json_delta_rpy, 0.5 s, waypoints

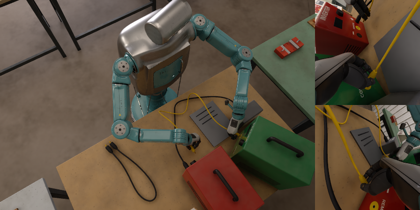R 551 -132 70, 31 -16 -94, 1 99 -17, 12, tips 15 34 124, 21 61 125, 4 60 126. L 632 119 68, 31 28 -91, -42 90 14, 10, tips 16 -33 125, 24 -59 126, 4 -58 126. Base. Camera 710 -459 1334, -35 23 -91, 58 82 -1

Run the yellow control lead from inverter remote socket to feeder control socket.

{"right": {"position": {"x": 0.4, "y": 0.1, "z": -0.1}, "grip": 0.00, "thumb": {"thumb_x": 1.7, "thumb_y": 12.3, "thumb_z": -4.0}, "index": {"index_x": -0.6, "index_y": -8.2, "index_z": -2.8}, "middle": {"middle_x": 0.1, "middle_y": -4.4, "middle_z": -1.6}}, "left": {"position": {"x": 10.8, "y": 8.4, "z": 0.5}, "rotation": {"roll": 0.1, "pitch": 0.0, "yaw": 0.1}, "grip": 0.00, "thumb": {"thumb_x": 3.5, "thumb_y": -36.8, "thumb_z": -18.0}, "index": {"index_x": -5.2, "index_y": 23.2, "index_z": -10.9}, "middle": {"middle_x": 0.3, "middle_y": 13.7, "middle_z": -6.8}}, "base": {"forward": 0.1, "left": -0.3, "turn_left": 0.0}}
